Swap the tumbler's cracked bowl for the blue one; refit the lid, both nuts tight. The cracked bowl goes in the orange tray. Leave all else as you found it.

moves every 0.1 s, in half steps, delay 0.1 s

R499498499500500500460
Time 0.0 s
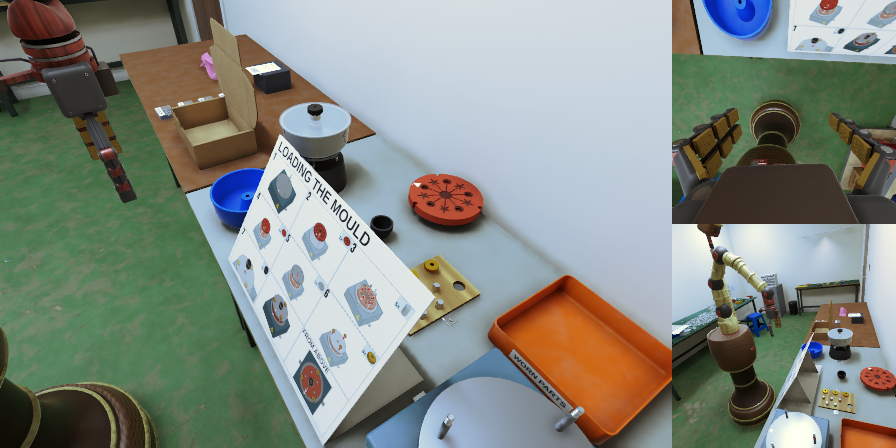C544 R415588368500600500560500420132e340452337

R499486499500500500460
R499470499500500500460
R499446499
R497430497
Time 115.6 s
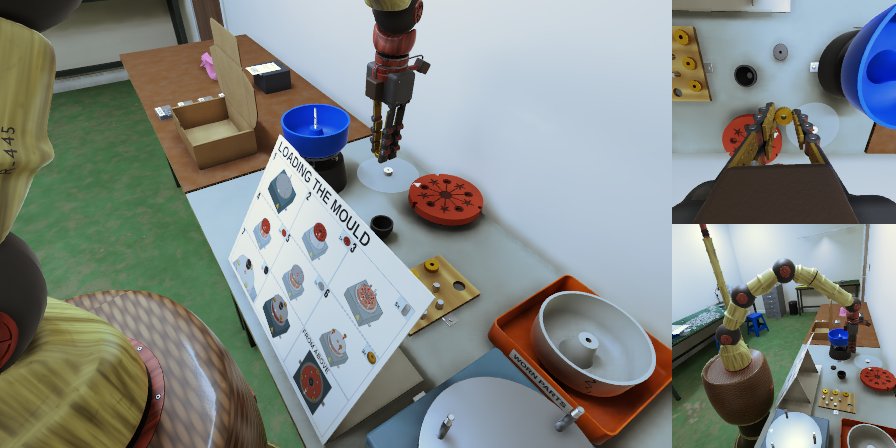C544 R525606430500600500440499580028e478482352

R455408529499474499500
R434430543500474500500
R418458555500474500500
R414478559500474500500
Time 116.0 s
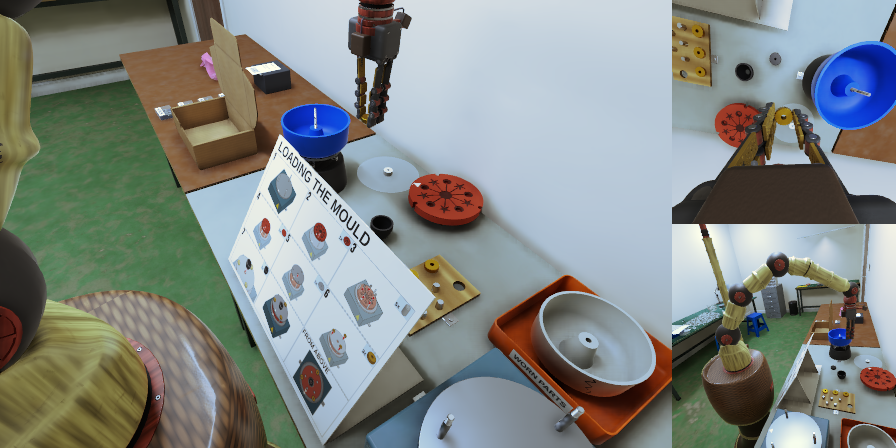C544 R515592437500600500427500569028e472477351

R409490561500474500500
R411490559501474501500
R416492554501478501500
R427496547501484501500
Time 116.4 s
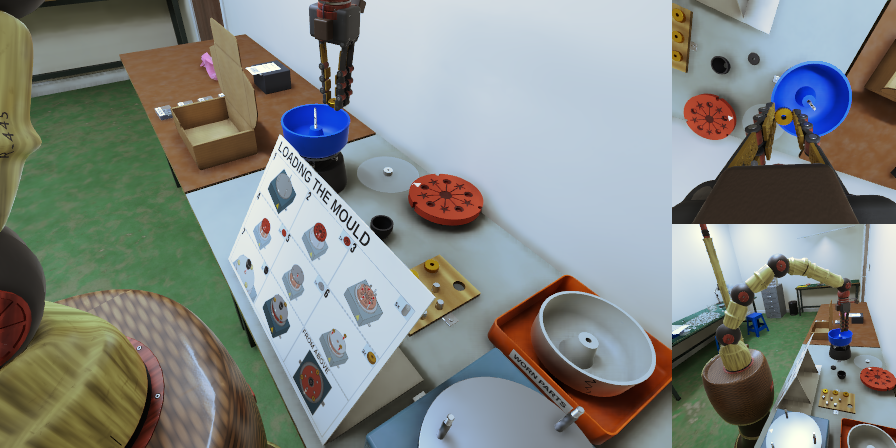C544 R496591450501600499416501554028e464479358

R449508532501490501500
R472518515
R492514503
hold
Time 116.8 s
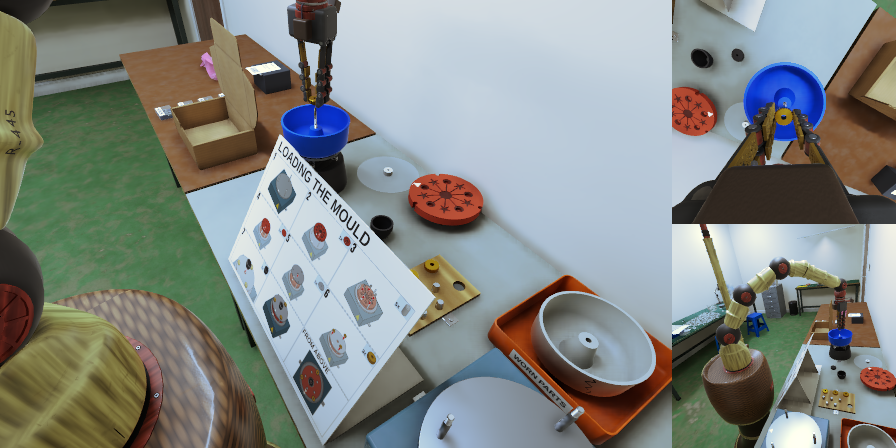C544 R487594456500600500413500549028e459483362

hold
hold
R497502497
R497510497
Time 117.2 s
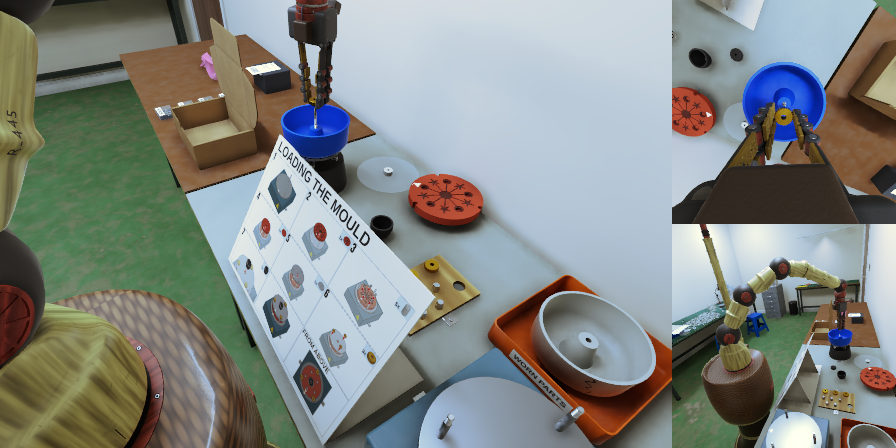C544 R487594456500600500413500549028e459483363

R500514497
R500510497
hold
hold
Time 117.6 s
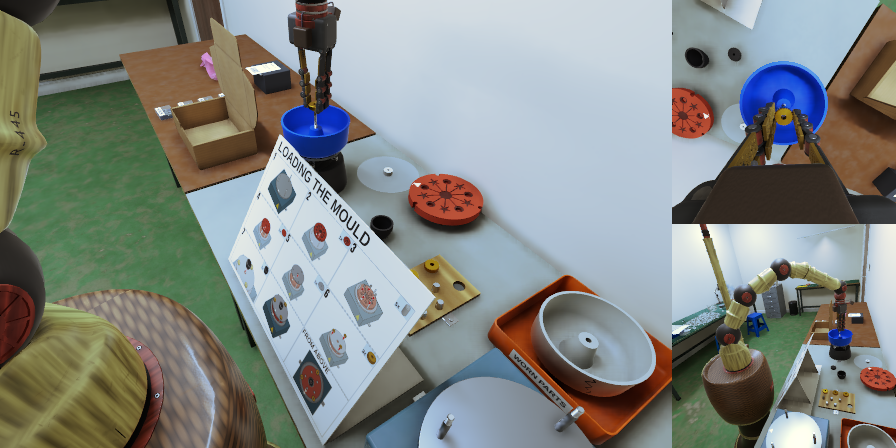C544 R486597456500600500413500549028e459484363

hold
hold
R500518497
R500538497
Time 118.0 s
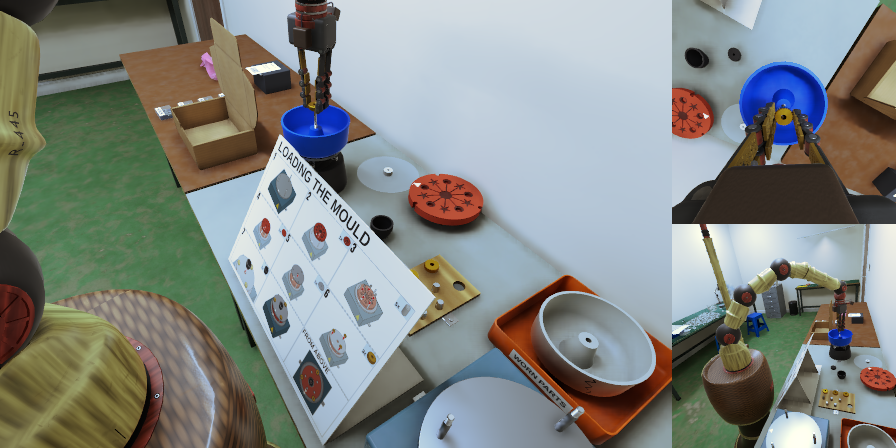C544 R486597456500600500413500549028e459484363

R501546496
R500534497
R500522497
R498514496
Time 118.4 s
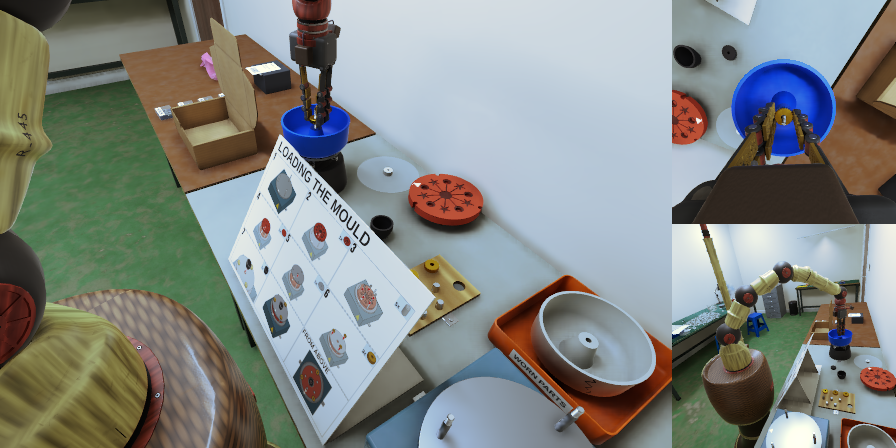C544 R486607456500600500413500549028e460488366

R498506496
hold
hold
R500502494500542500500
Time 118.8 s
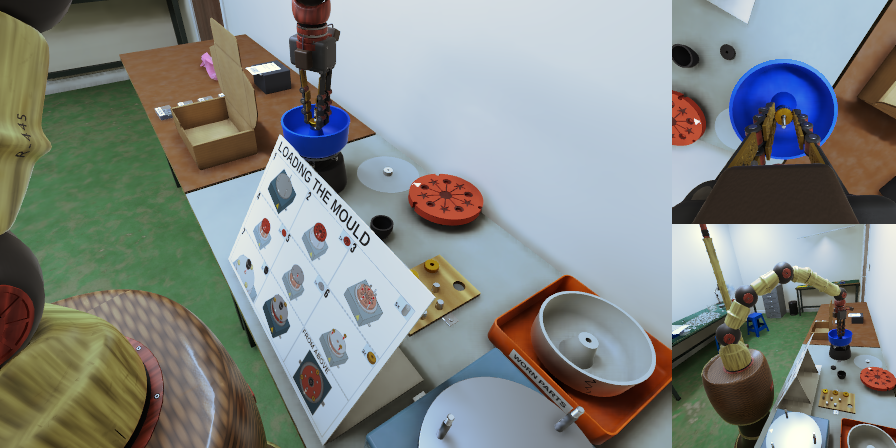C544 R486607456500600500413500549028e460489366

R500502494500586500500
R500502494500610500500
R500502494500612500500
R500500494500610500500
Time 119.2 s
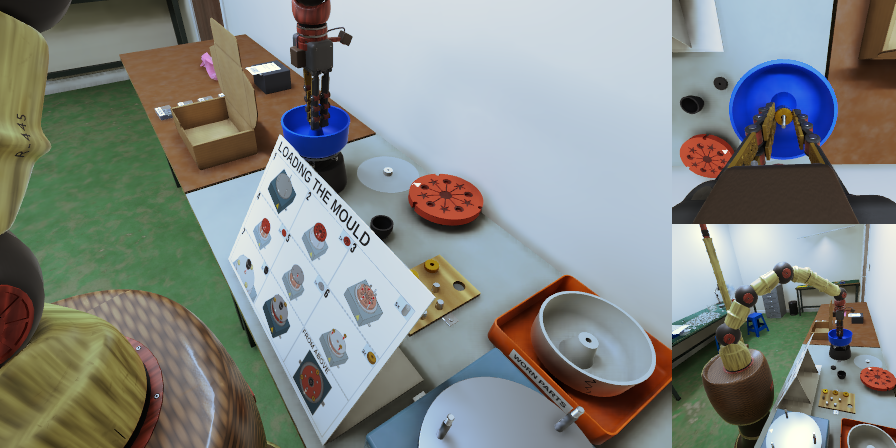C544 R486607457500600500454500589028e460489366

R500500494500610500500
R500500494500612500500
R500500494499612501500
R500500494499610501500
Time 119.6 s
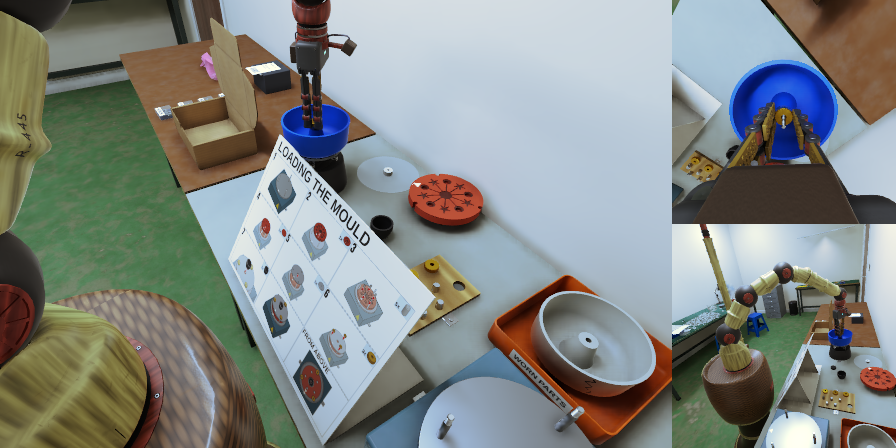C544 R486607457500600500530500596028e460489366

R500500494500610500500
R498500493500612500500
R498500493499612501500
R498500493499610501500
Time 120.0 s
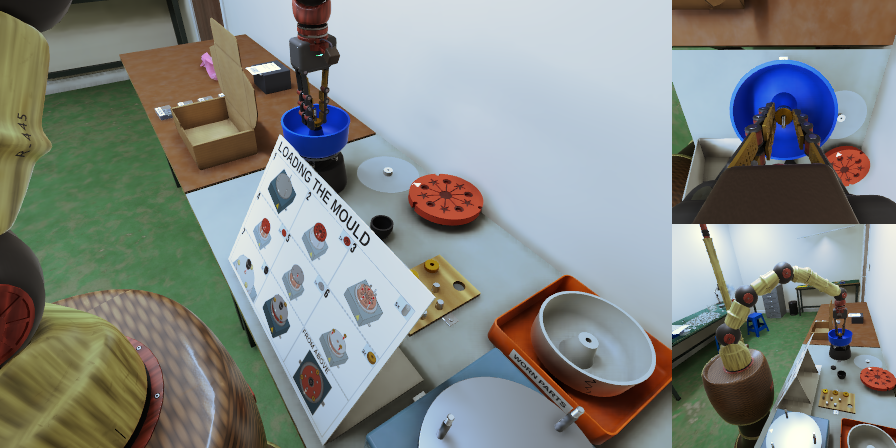C544 R487607457500600501592500538028e460489366

R498500493497610500500
R498500493499610501500
R498500493500612500500
R498500493500612500500
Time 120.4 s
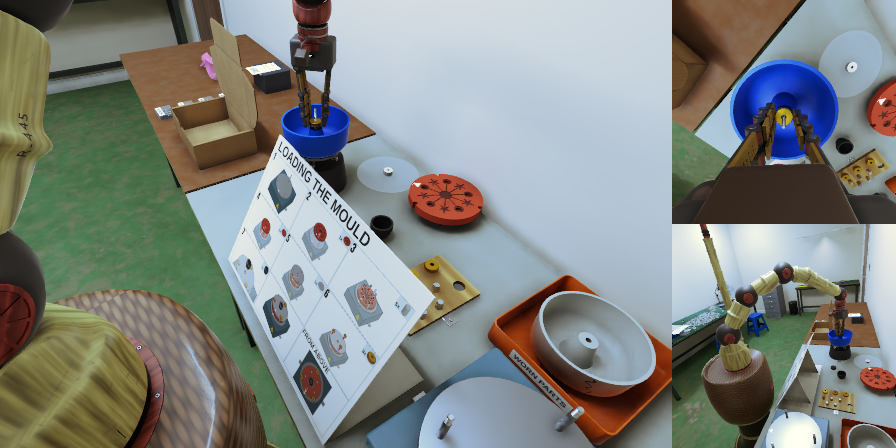C544 R487607457500600500596500472028e460489366

R497500494499610501500
R497500494499610501500
R497500494499612501500
R497500494500612500500
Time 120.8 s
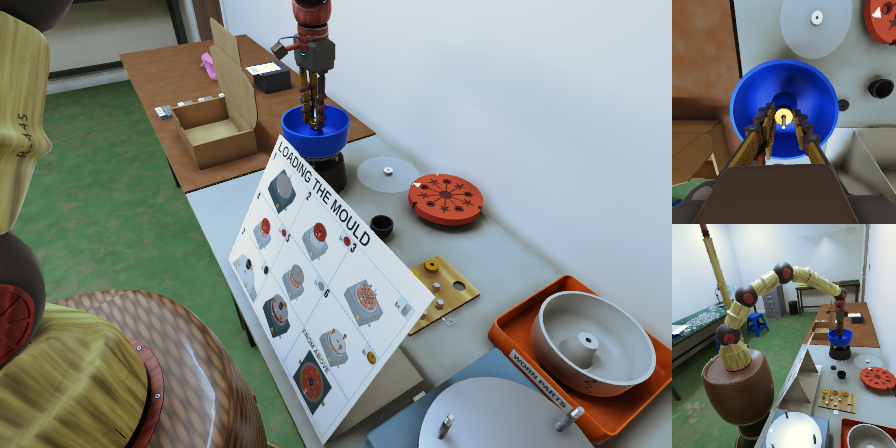C544 R487608457500600500539500408028e460489366

R497500494500610500500
R497500494499610501500
R497500494499610501500
R498500496500612500500
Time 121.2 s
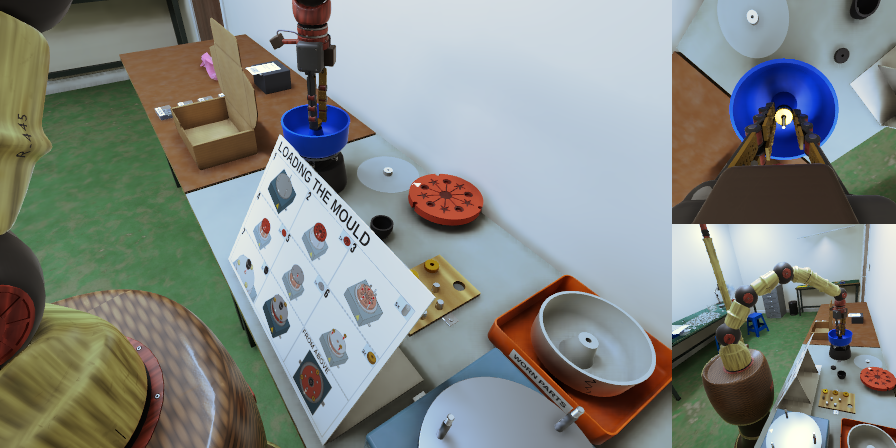C544 R487608456500600500463500407028e460489366

R498500496500612500500
R498500496500610500500
R498500496500610500512
R498500496500610500500
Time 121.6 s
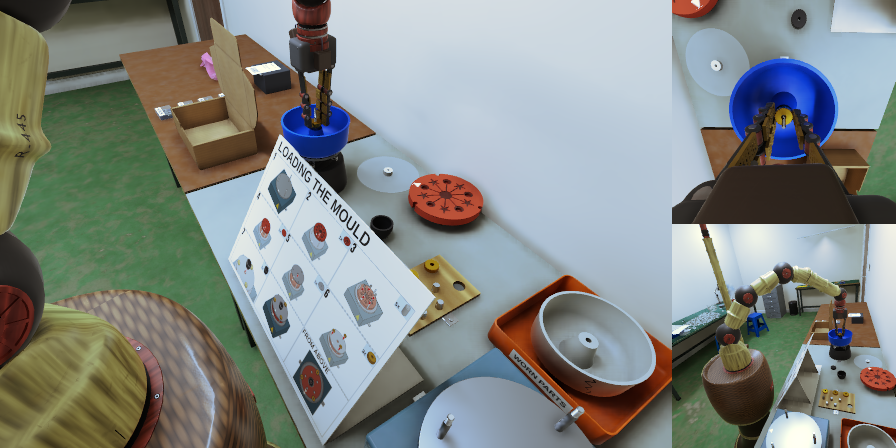C544 R487608456500600500408500460028e460489366

R498500496500604500500
R498500496500564500500
R498496496500514500500
R500492497500454500500
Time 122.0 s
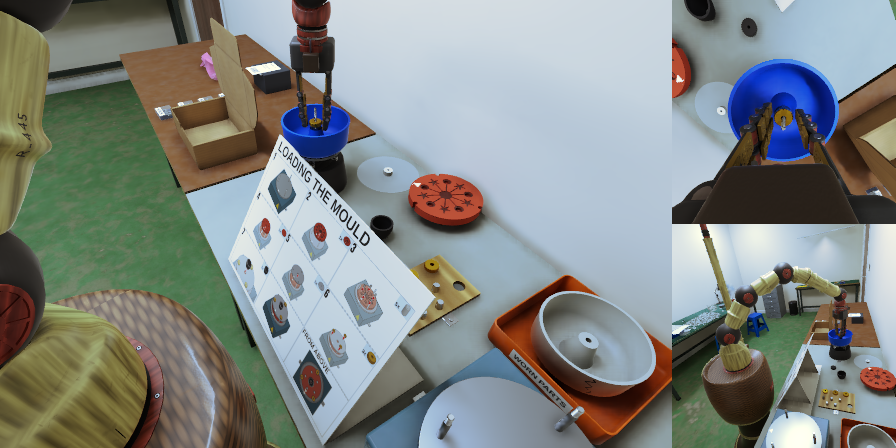C544 R486608456500600500400500505040e460489366

R500492497500410500500
R500494497500388500500
R500496497501384501500
R503496497501382501500
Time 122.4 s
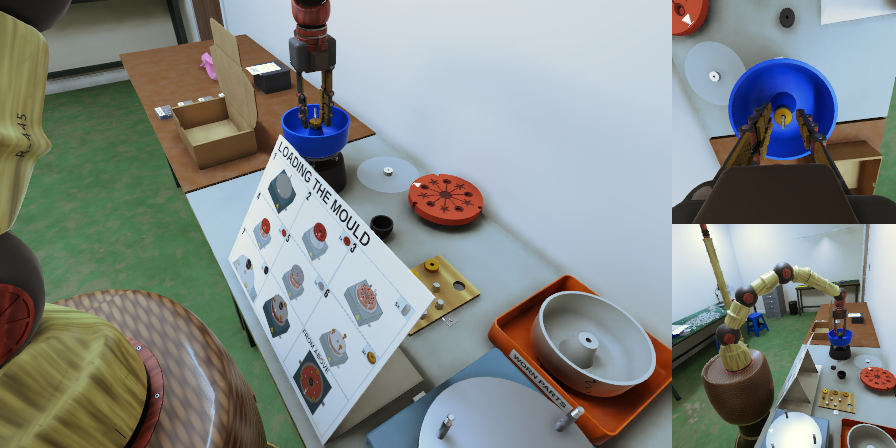C544 R486608456500600500415500447040e460489366

R501496496500382500500
R500494497500384500500
R497496497500384500500
R500496497500384500500
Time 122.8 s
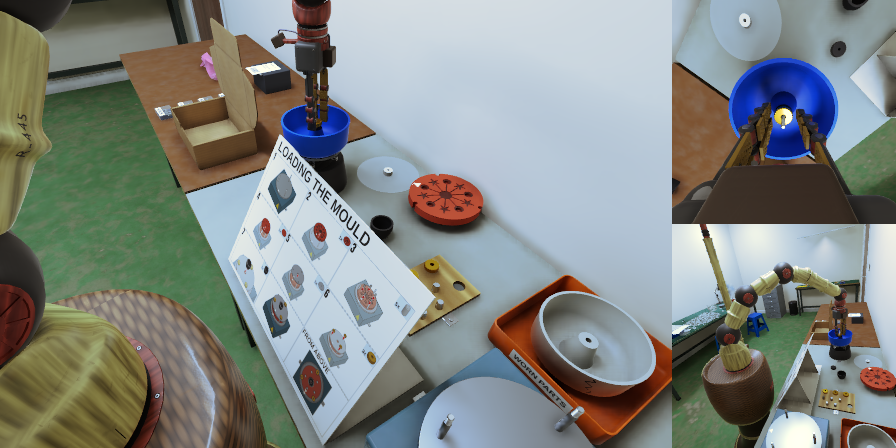C544 R486608456500600500493500400040e460489366

R501496496500382500500
R501496496500382500500
R500496497501384501500
R500496497501384501500
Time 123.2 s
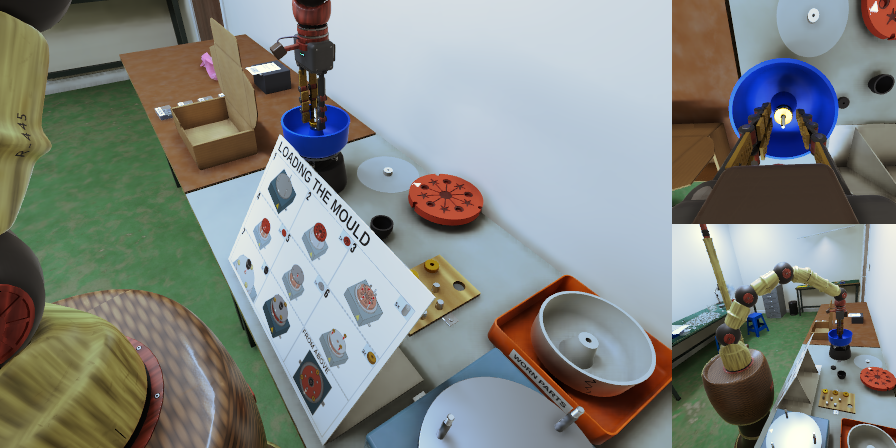C544 R487608456500600500569500428040e460489366

R500494497500384500500
R500496497500384500500
R499496499500384500500
R500496497500382500500
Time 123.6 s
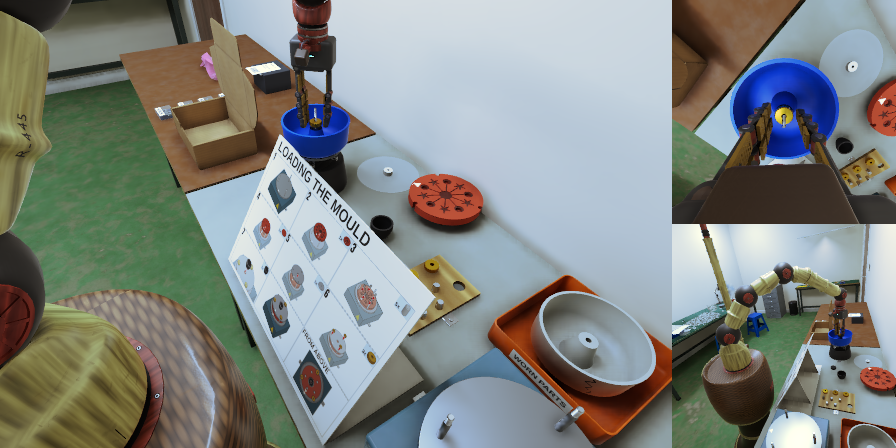C544 R487608456500600500600500492040e460489366

R500496497500382500500
R498496496501384501500
R500496497501384501500
R501496496500384500500
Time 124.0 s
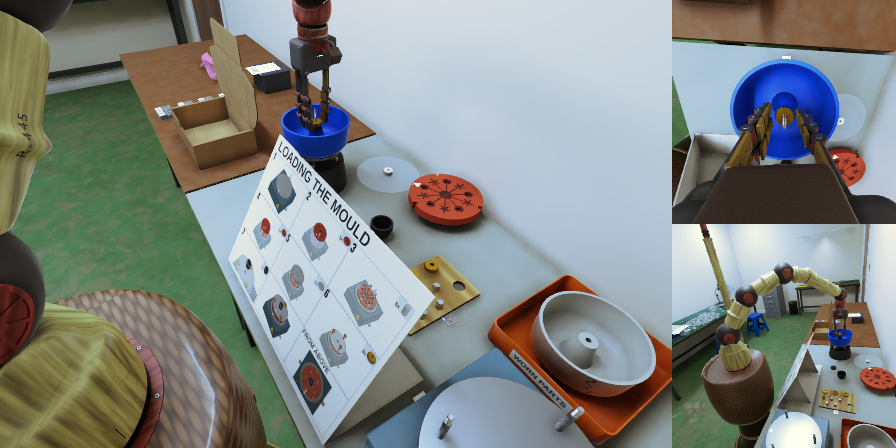C544 R486608456500600500573500568040e460489366

R500496497500384500500
R498496496501382501500
R500496497501382501500
R501496496503384500500
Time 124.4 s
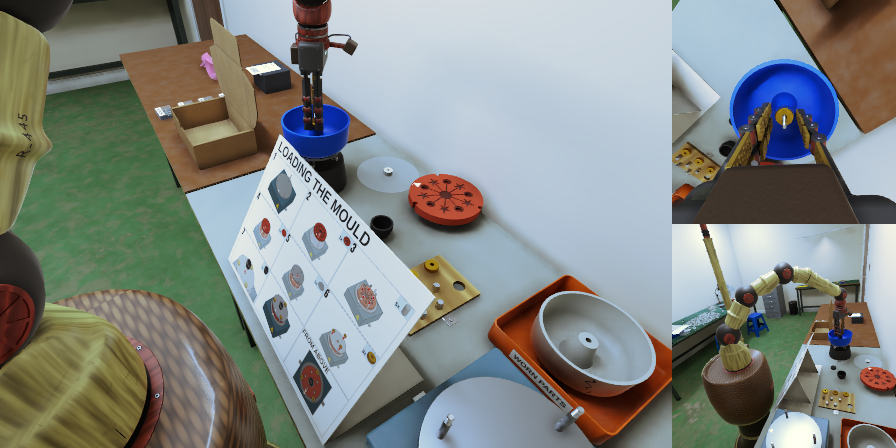C544 R487608456500600500498500600040e460489366

R500496497501384499460
R498496496500384500500
R499496499500390500500
R500496497501430501500
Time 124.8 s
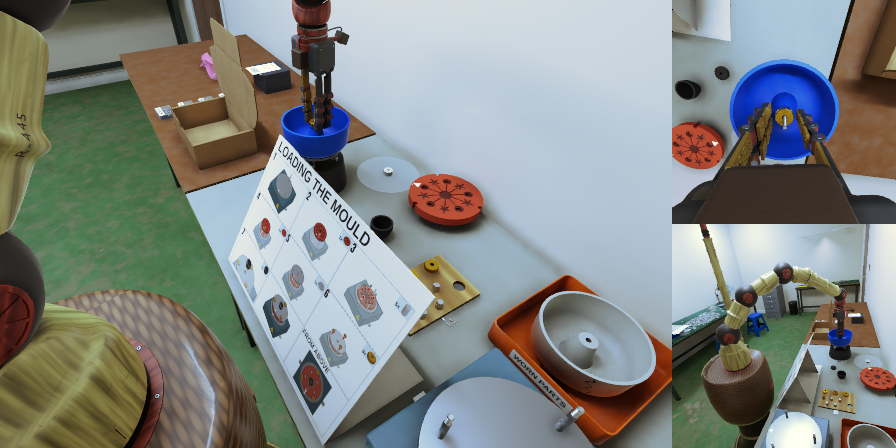C544 R486608456500600500425500566040e460489366

R500494497500472500500
hold
hold
hold
